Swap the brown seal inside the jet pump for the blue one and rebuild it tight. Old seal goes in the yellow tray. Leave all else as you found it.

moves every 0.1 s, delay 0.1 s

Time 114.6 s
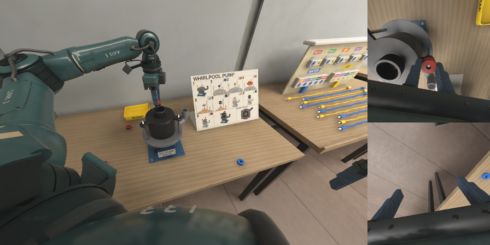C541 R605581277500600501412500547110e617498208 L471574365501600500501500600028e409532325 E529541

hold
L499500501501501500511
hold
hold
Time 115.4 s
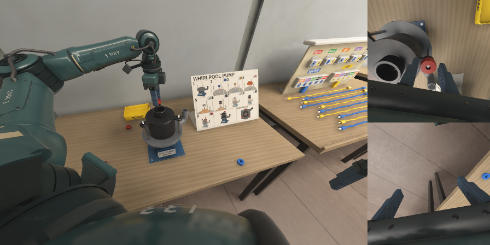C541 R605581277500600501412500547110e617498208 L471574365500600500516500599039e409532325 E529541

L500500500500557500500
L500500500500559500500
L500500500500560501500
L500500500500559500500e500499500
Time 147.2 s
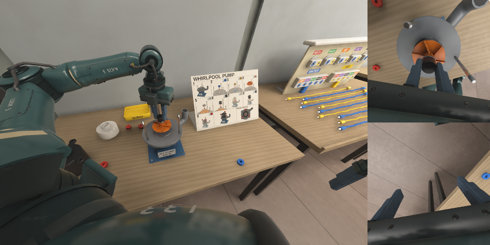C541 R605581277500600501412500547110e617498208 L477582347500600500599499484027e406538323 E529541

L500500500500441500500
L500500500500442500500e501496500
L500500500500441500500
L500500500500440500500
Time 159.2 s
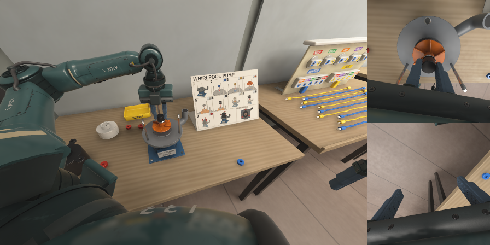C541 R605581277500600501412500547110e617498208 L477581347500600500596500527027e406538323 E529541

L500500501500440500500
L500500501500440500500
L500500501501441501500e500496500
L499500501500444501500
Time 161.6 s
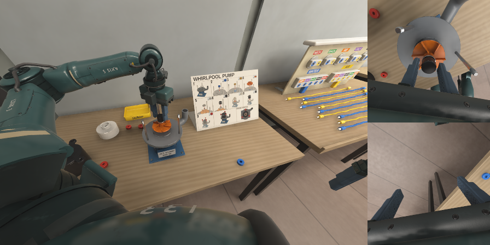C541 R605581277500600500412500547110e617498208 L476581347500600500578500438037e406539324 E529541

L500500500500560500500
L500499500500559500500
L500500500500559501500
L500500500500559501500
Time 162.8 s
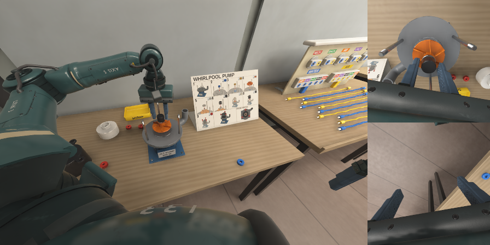C541 R605581277500600500412500547110e617498208 L476581347500600500402500520032e407540324 E529541

L500500500500511500500
hold
L500500500500496500500
L500500500500475500500
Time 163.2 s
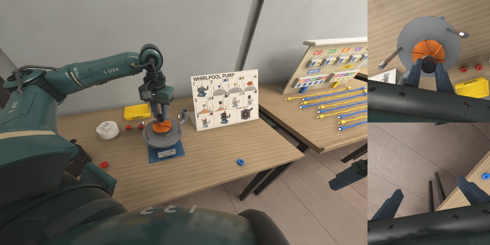C541 R605581277500600500412500547110e617498208 L477581347500600500404500529027e407540324 E529541

L500500500500453500500
L500500500500444500500e499496499
L500499500500441500500
L500499500501440500500
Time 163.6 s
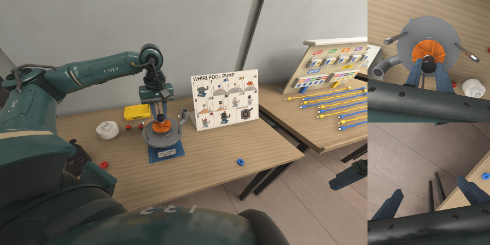C541 R605581277500600500412500547110e617498208 L477581347500600500408500462027e407539324 E529541

L500499500501441500500
L500499500500440500500
L500499500500441500500e499495499
L500498500501441500500
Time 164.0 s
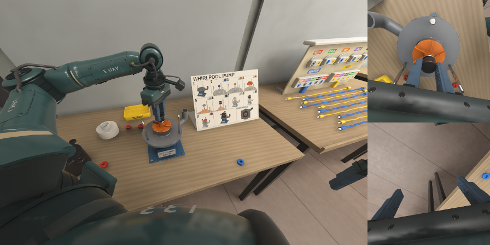C541 R605581277500600500412500547110e617498208 L477581347500600499472499404027e407539324 E529541

L500498500501440500500
L500498500501440500500
L500498500501440500500
L500498500501441500500
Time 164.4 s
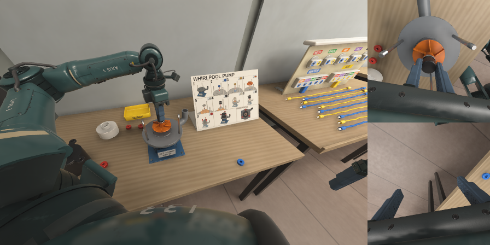C541 R605581277500600500412500547110e617498208 L477581346500600499567499426027e406539323 E529541

L500497500501441500500
L500497500501440501500e500496500
L500497500500441501500
L500497500500440500500
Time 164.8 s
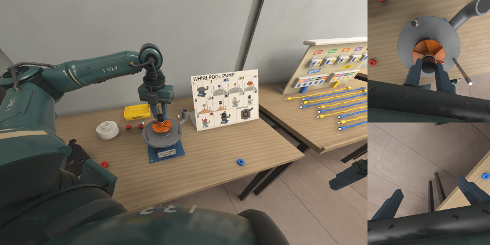C541 R605581277500600500412500547110e617498208 L477581346501600500600500505027e406538323 E529541

L500497500501440501500
L500497500500440501500e500496500
L500496500500441500500
L500496500500441500500
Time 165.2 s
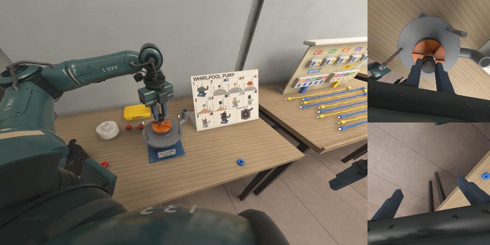C541 R605581277500600500412500547110e617498208 L477580347500600500558500581027e406537323 E529541

L500500500500445500500
L500501500500465500500
hold
L500500500500498500500
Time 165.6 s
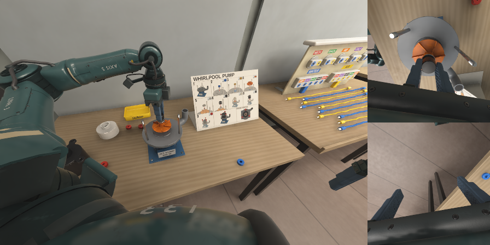C541 R605581277500600500412500547110e617498208 L477580347500600500509500600027e406537323 E529541

hold
hold
L498492500500503500500
L494486502500506500500
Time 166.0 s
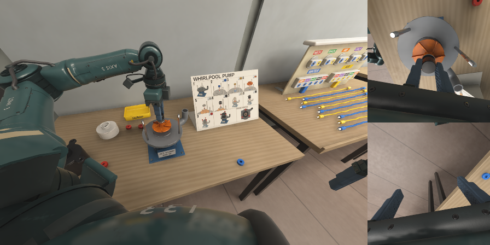C541 R605581277500600500412500547110e617498208 L476579347500600500509500600027e406537323 E529541

L482492507500513501500
L468503513500520501500
L455516519499523500500
L450526521500522500500
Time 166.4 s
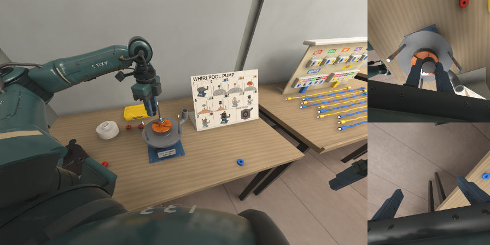C541 R605581277500600501412500547110e617498208 L464579352500600500536500593027e399539317 E529541

L449534521500523500500
L452538519500523500500
L455544518500523501500
L460548516501523501500
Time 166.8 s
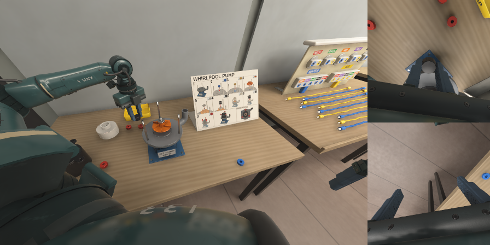C541 R605581277500600501412500547110e617498208 L444593359500600499562500579027e391543309 E529541

L466553514501524500500
L472555511500524500500
L482551507500523500500
L492544504501522500500
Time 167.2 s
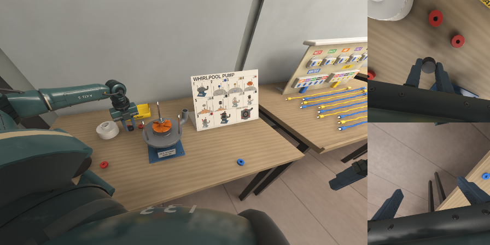C541 R605581277500600501412500547110e617498208 L430619365500600499587500549027e389546306 E529541

L497531501501515500500
L499520500500507500500
L500509500
hold
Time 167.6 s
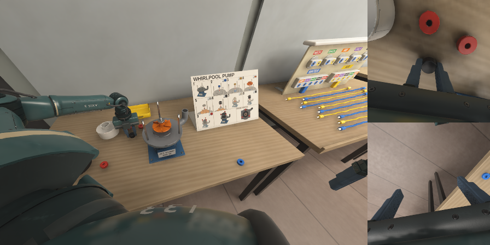C541 R605581277500600501412500547110e617498208 L429628366500600500593500536027e390547308 E529541

hold
L501502500
L501501500500500500515
L501500500
hold
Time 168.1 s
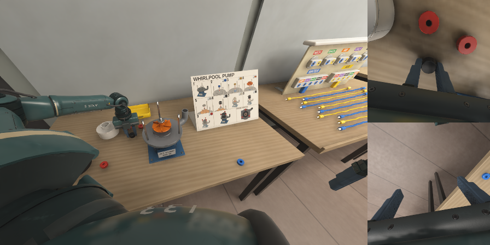C541 R605581277500600500412500547110e617498208 L429628366500600500593500536033e390547307 E529541

hold
L500497500500500500504
L500485500500502500500
L502470499500506500500
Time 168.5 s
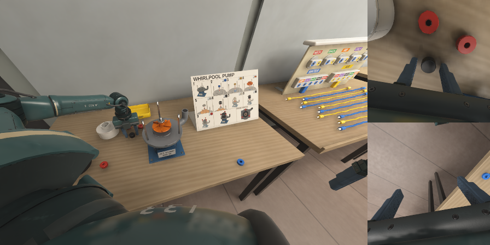C541 R605581277500600500412500547110e617498208 L429627365500600500594500535046e390547307 E529541

L511456495499514500500
L521447492499521500500
L530445489500525500500
L538446485500526500500
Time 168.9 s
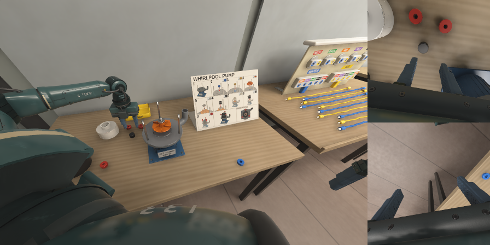C541 R605581277500600500412500547110e617498208 L437604362500600500600500506046e389544305 E529541

L543450482499525500500
L546454482499525500500
L549457481499526500500
L550461480500526500500e527489527
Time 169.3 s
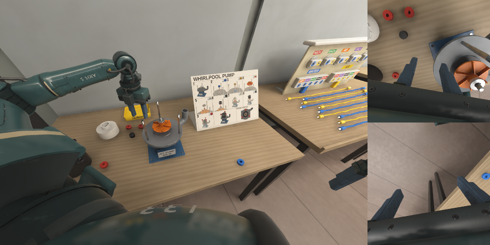C541 R605581277500600500412500547110e617498208 L457583354500600500595500468046e396542314 E529541

L548467480500525500500e529485526
L543476482499524500500e528487523
L529496488499520499500e518497514
L515511494499513499500
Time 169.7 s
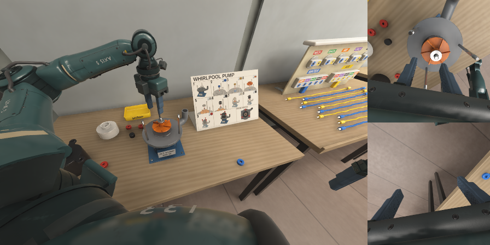C541 R605581277500600500412500547110e617498208 L475573347500600500577500437046e406538324 E529541

L506512498500507500500
L502505500500502500500
L500501500
hold
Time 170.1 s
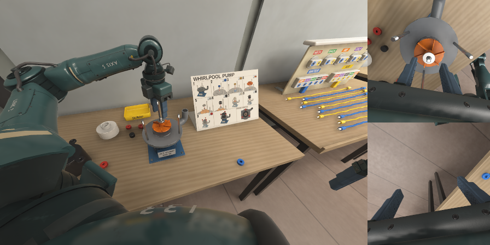C541 R605581277500600501412500547110e617498208 L477576347500600500573500432046e408539324 E529541

hold
hold
L500509500
L499518500
L499520500
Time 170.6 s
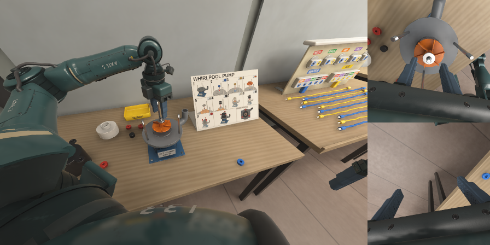C541 R605581277500600501412500547110e617498208 L476579347500600500573500432046e407540324 E529541

L500517500500500500470
L500510500
hold
hold
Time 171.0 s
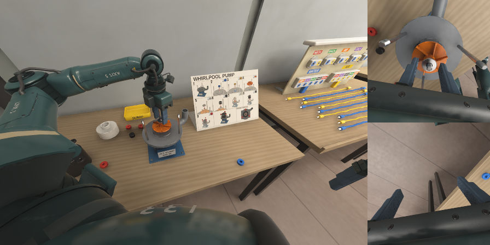C541 R605581277500600500412500547110e617498208 L476585347500600500574500432037e406541324 E529541

hold
hold
L500498500
L500490500
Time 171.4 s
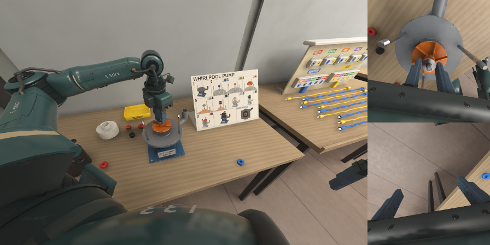C541 R605581277500600500412500547110e617498208 L476585347500600500574500432029e406541324 E529541

L499481500
L493476499
L483477498
L466485495
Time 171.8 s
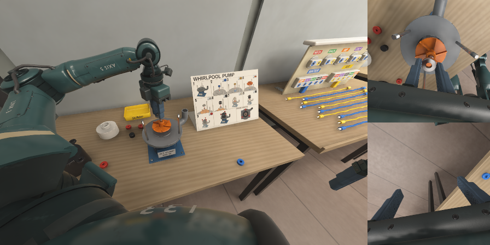C541 R605581277500600500412500547110e617498208 L473576346500600500574500432029e405539322 E529541

L449494493
L440507492
L440520492
L445533492
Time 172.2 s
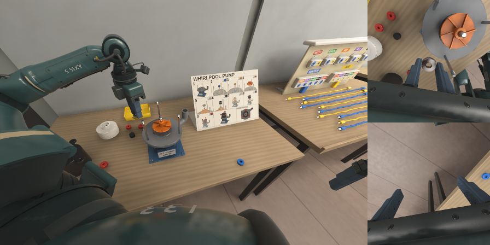C541 R605581277500600501412500547110e617498208 L449578343500600500574500432029e388542304 E529541

L451543493
L460551494e481503460
L469557495e488502471
L477562497e493500483
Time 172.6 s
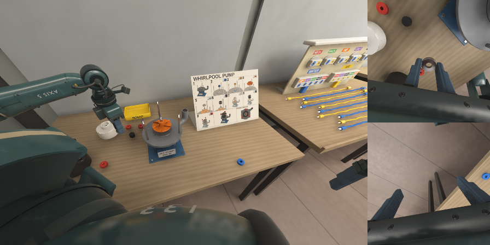C541 R605581277500600501412500547110e617498208 L432596340500600500574500432029e380543289 E529541

L484561498e497497495
L490556498e500499504
L496547499
L499533500
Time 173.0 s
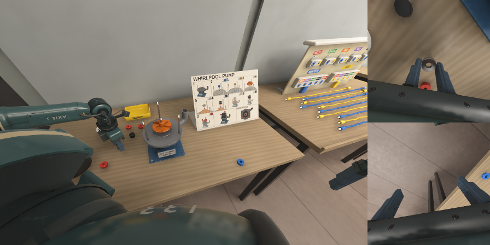C541 R605581277500600501412500547110e617498208 L426625339500600500574500432029e380543287 E529541

L500520500
L500509500
L500504500
hold
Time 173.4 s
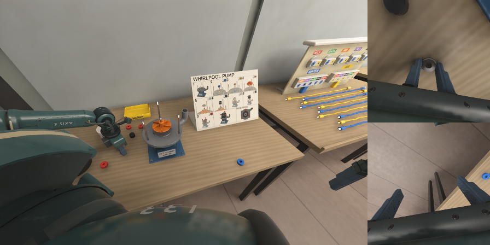C541 R605581277500600501412500547110e617498208 L426629339500600500574500432029e380543289 E529541

hold
L500502500
L500501500500500500515
hold
L500500500
hold
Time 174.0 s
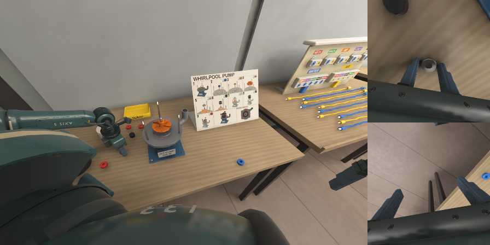C541 R605581277500600500412500547110e617498208 L426630339500600500574500432044e380543288 E529541

L500497500500500500497
L500486500
L501472500
L505457501
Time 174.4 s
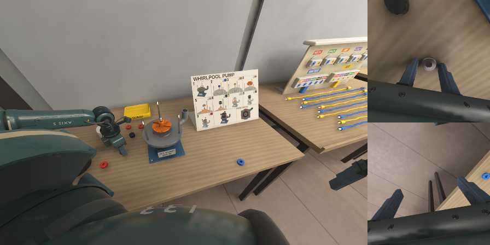C541 R605581277500600500412500547110e617498208 L426625339500600500574500432041e379543286 E529541

L509447502
L515444503e500503502
L522442503e505505513
L530444504e510503526
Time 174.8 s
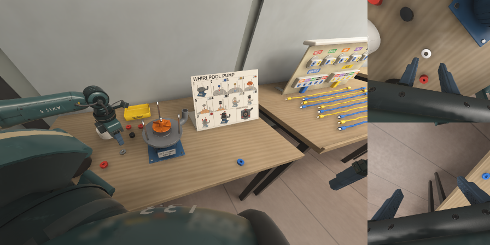C541 R605581277500600500412500547110e617498208 L431602340500600501574500432041e380544287 E529541

L537448505
L544454507
L549460507
L554467508
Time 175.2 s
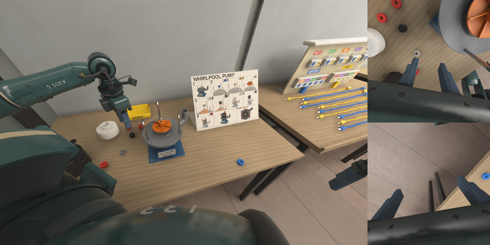C541 R605581277500600500412500547110e617498208 L447581342500600500573500432041e388542305 E529541

L557474508
L554484507
L544496506
L528509504
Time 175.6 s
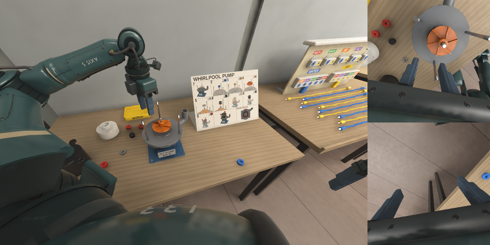C541 R605581277500600500412500547110e617498208 L471571346499600500573500432041e405538323 E529541

L513518502
L504513501
L501505500
hold
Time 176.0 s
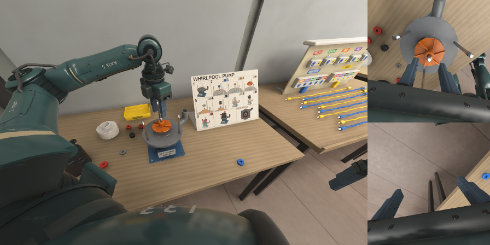C541 R605581277500600500412500547110e617498208 L476576347500600500573500432041e408540324 E529541

hold
L500512500
L500524500
L500526499e496504497
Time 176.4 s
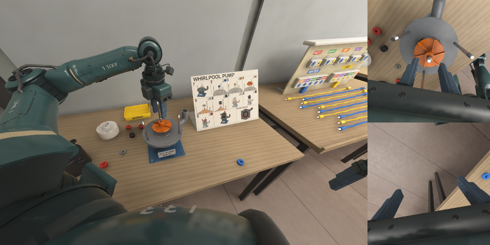C541 R605581277500600501412500547110e617498208 L476580347500600500573500432041e407541324 E529541

L500521500500500500477
L500512500
hold
hold
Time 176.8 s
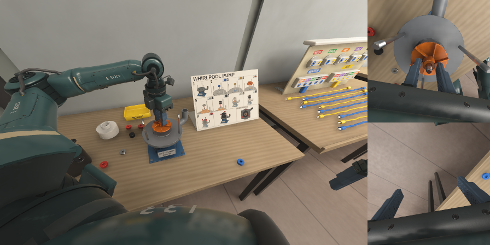C541 R605581277500600500412500547110e617498208 L476587347500600500573500432026e406542324 E529541

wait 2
L500499500500500500493
L500491500500500500504
L500481500
L501468500
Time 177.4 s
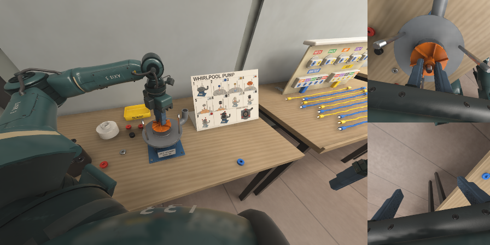C541 R605581277500600500412500547110e617498208 L476585347500600500573500432023e406541324 E529541

L499457499
L492451495
L483452489
L471463481
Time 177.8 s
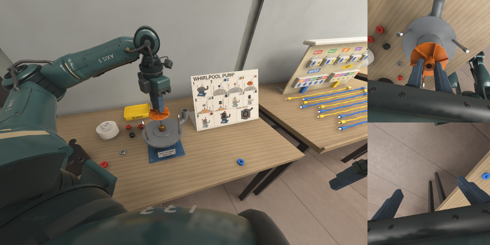C541 R605581277500600500412500547110e617498208 L474566345500600500573500432023e406536323 E529541

L460477473
L454498469
L451516468
L456533471499500500500
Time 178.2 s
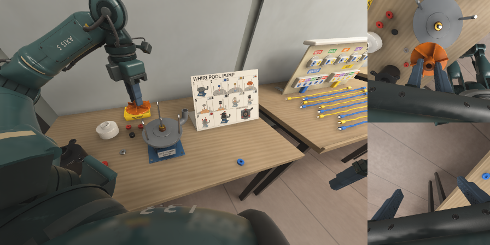C541 R605581277500600500412500547110e617498208 L456559333500600501573500432023e391539308 E529541

L461545474
Re500499500 L469552479e472515442
L475556483e480512446
L481559488e488506455
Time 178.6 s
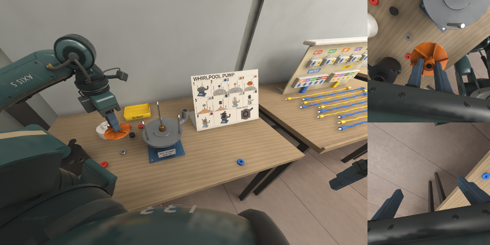C541 R605581277500600501412500547110e617498208 L441580322500600500573500432023e378546282 E529541

L485561490e493499466
Re500501501 L489562493e496496479
Re500501499 L492561495e499497492
L495554497e500495504
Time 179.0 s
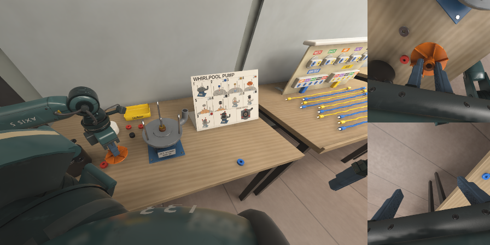C541 R605581277500600500412500547110e617498208 L435607318500600499573500432023e376545273 E529541

Re501501499 L498545498e502497510
L499531499e503499511
L500519500e502499510
L500509500e501500505
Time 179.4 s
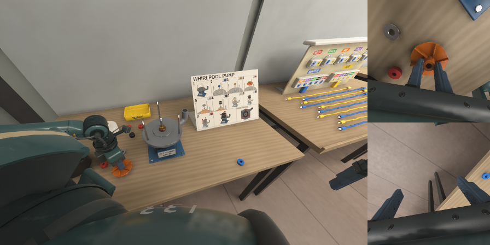C541 R605581277500600501412500547110e617498208 L434625318500600500574500432023e377544277 E529541

Le500501502
hold
hold
L500502500
L500501500500500500515
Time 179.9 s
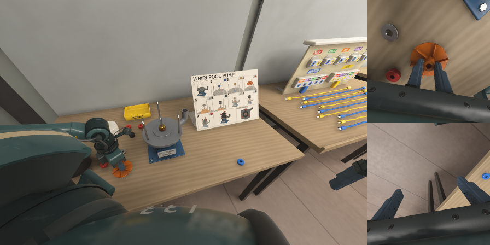C541 R605581277500600501412500547110e617498208 L434625318500600500574500432023e377544277 E529541

hold
L501500500
hold
L500497500
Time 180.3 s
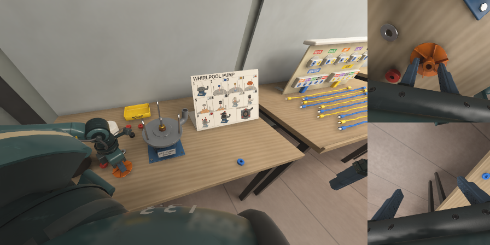C541 R605581277500600500412500547110e617498208 L434625318500600500574500432038e377544277 E529541

L500485500
L501470501
L502454502e498504488
L505443504500500500503e499508494
